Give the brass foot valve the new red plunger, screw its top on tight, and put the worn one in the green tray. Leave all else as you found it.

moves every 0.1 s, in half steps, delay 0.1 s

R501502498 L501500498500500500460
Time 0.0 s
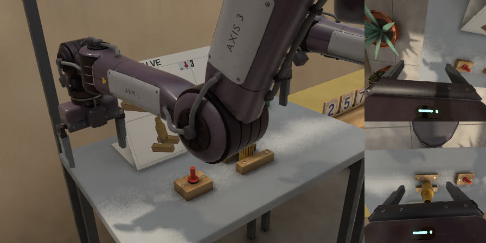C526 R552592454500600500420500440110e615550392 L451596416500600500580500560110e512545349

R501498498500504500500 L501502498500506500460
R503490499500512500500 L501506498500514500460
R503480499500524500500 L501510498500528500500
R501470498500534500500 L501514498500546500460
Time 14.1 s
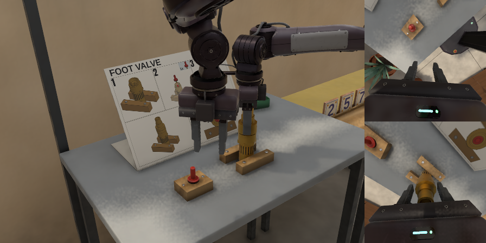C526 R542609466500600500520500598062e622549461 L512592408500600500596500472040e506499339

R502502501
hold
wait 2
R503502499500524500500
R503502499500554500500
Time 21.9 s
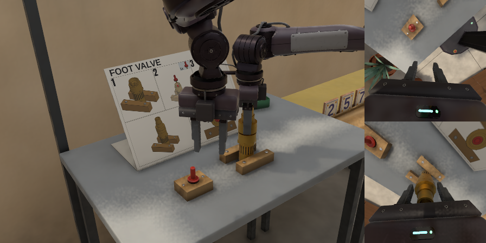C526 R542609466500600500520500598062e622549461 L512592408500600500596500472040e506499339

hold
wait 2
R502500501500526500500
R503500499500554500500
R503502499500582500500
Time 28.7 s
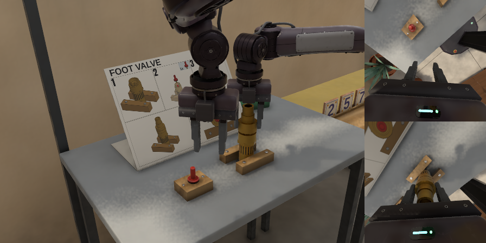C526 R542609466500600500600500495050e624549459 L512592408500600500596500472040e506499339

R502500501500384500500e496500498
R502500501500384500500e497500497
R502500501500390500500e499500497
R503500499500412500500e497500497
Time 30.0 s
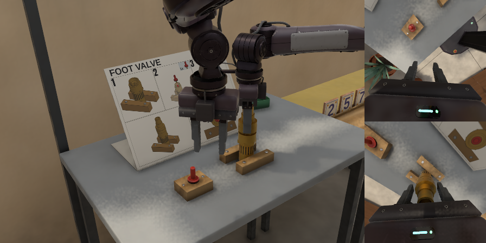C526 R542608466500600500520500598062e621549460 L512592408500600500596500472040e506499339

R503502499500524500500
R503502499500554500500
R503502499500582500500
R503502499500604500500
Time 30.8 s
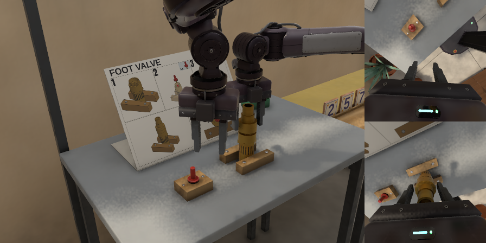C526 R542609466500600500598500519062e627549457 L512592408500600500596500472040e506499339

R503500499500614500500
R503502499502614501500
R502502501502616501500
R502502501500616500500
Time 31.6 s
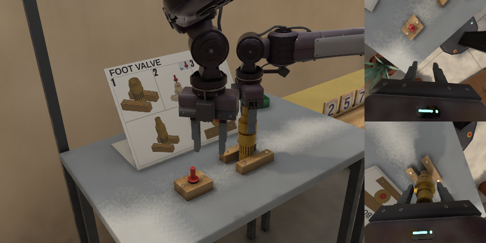C526 R542608466500600500486500401062e632550457 L512592408500600500596500472040e506499339

R501502498500616500500
R500502500500616500500
R502502501500614500500
R503502499500614500500
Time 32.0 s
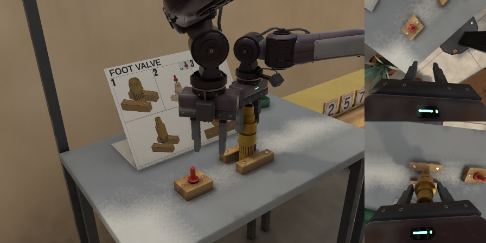C526 R542608466500600500414500449062e629550457 L512592408500600500596500472040e506499339

R503500499500614500500
R502500501500616500500e469498501
R502502501500616500500
R501502498501614498500
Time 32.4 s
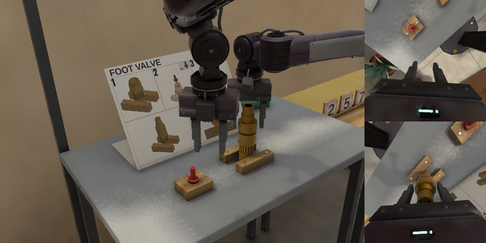C526 R542608466500600499407500536062e623549456 L512592408500600500596500472040e506499339

R503502499501614498500e483496503
R502502501502614501500e498498504
R504502502502616501500e499500502
R503500499500612500500e501500503
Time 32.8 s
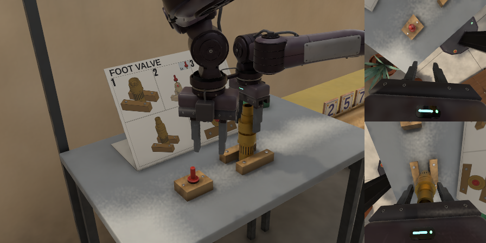C526 R542609466500600500469500595062e621549456 L512592408500600500596500472040e506499339

R503500499500590500500
R502502501500562500460e499500502
R500502500500534500460
R504502502500512500460
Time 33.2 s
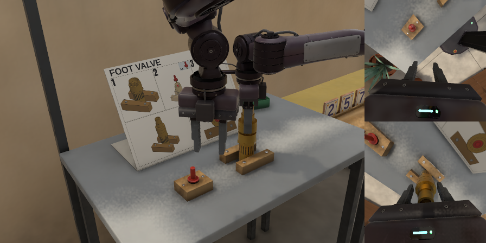C526 R542608466500600500518500598062e621549456 L512592408500600500596500472040e506499339

hold
hold
R503502499500500500460
R503502499500500500490
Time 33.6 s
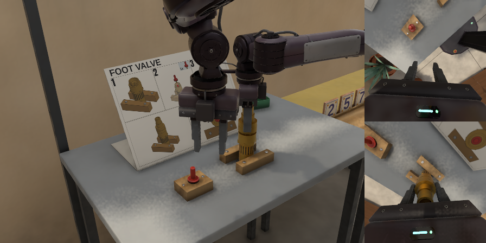C526 R542608466500600500520500598050e621549456 L512592408500600500596500472040e506499339

R503502499500500500490
R503502499500500500490
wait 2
R503502499500468500500
R503502499500432500500
R503502499500406500500
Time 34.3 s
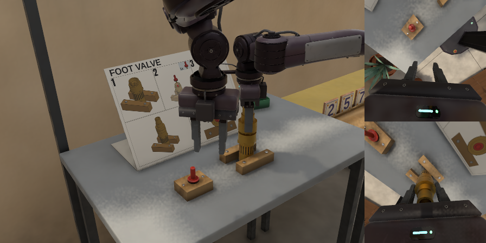C526 R542608466500600500503500600050e622549456 L512592408500600500596500472040e506499339

R503502499500390500500
R503502499500384500500
R503502499500384500500
R503502499500384500500
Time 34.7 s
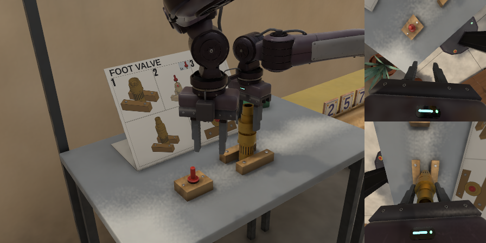C526 R542608466500600500428500569050e627550457 L512592408500600500596500472040e506499339

R503500499500384500500
R503500499500384500500
R503500499500384500500
R503500499500384500500
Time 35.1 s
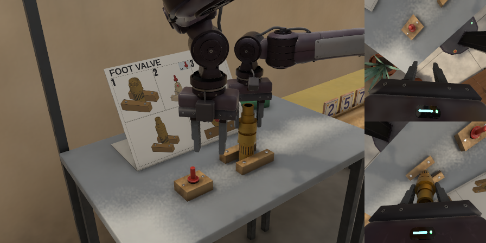C526 R542608466500600500401500486050e631550457 L512592408500600500596500472040e506499339

R503500499500386500500
R503500499500386500500
R503500499500384500500
R503500499500384500500
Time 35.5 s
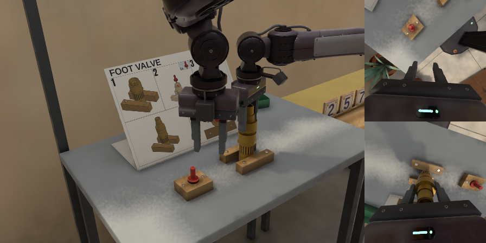C526 R542608466499600500449500414050e632550457 L512592408500600500596500472040e506499339

R503500499500384500500
R503500499501386498500
R503500499501386498500
R503500499500384500500
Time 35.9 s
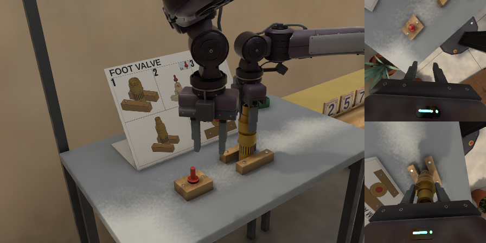C526 R542608466500600500545500411050e630550456 L512592408500600500596500472040e506499339

R503500499500384500500
R503500499500384500500
R503500499500384500500e465496508
R503500499500386500500
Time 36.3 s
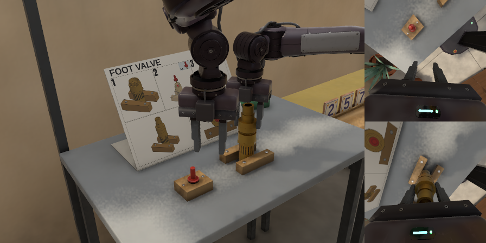C526 R542608466500600500595500470050e627550457 L512592408500600500596500472040e506499339

R503500499500386500500e478498505
R503500499500384500500e488500501
R503500499500384500500e496500498
R503500499500384500500e499500497
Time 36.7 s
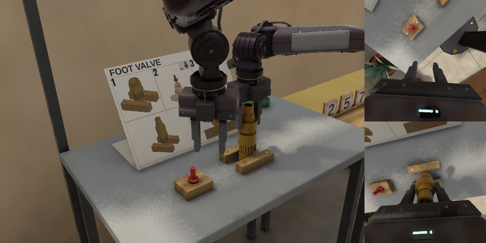C526 R542608466500600500583500556050e622549459 L512592408500600500596500472040e506499339

R503500499500388500500e499500497
R503498499500402500500e498500495
R503496499500422500500e497502492
R503492499500456500500
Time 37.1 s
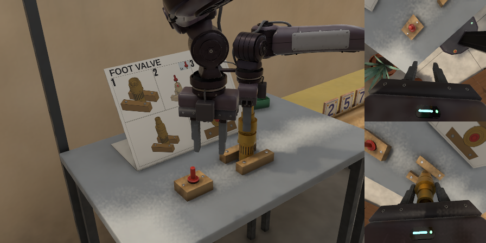C526 R542608466500600500512500599050e622549458 L512592408500600500596500472040e506499339

R501490498500486500500
R502494501
R502498501
R502498501
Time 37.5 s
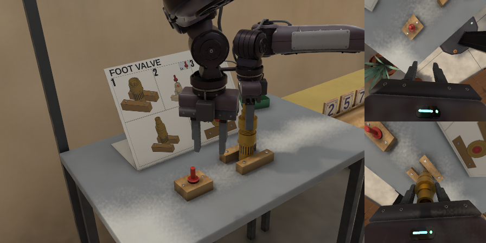C526 R542606466501600500505500600050e621549456 L512592408500600500596500472040e506499339

hold
hold
hold
R501500498e512502499
Re519504498
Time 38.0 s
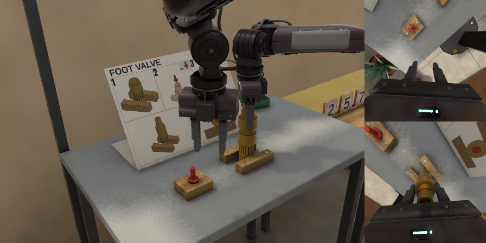C526 R542606466500600500506500600050e621549456 L512592408500600500596500472040e506499339

hold
Re516502499
hold
R503494499e514502493
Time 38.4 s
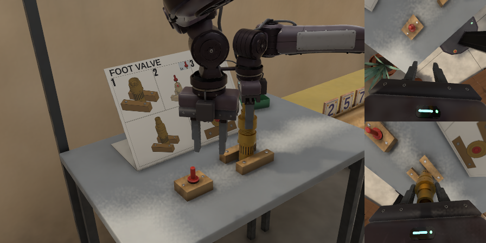C526 R542606466501600500506500600050e625549455 L512592408500600500596500472040e506499339

R502482501
R505464503500502500500
R506440505502508501500
R521446516500524500500
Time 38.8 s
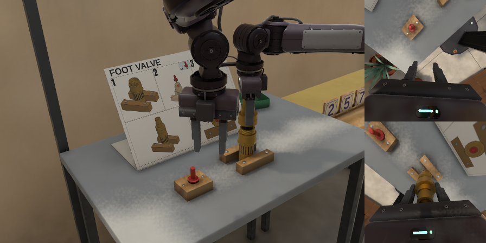C526 R542600467500600500507500600050e626549449 L512592408500600500596500472040e506499339

R541482539500552500500
R556514555500570500500
R561528559500576500500
R559532558500576500500
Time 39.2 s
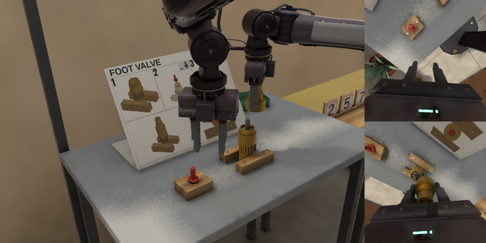C526 R551597476500600500547500588050e634549447 L512592408500600500596500472040e506499339

R560532556502576501500
R560530556502576501500
R560530556500574500500
R559530558500574500500
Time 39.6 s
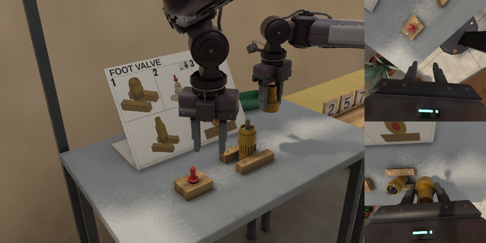C526 R564604489500600499589501546050e643548447 L512592408500600500596500472040e506499339

R557532557501576498500
R558532555501574498500
R559530554503572499500
R551530548502564501500
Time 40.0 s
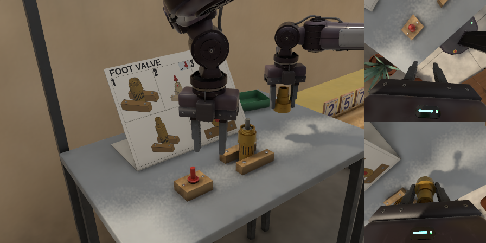C526 R576611500500600499600500497050e645548445 L512592408500600500596500472040e506499339

R540532538500552500500
R528542526500536500500
R517560516502520501500
R508564506502508501500e498502514
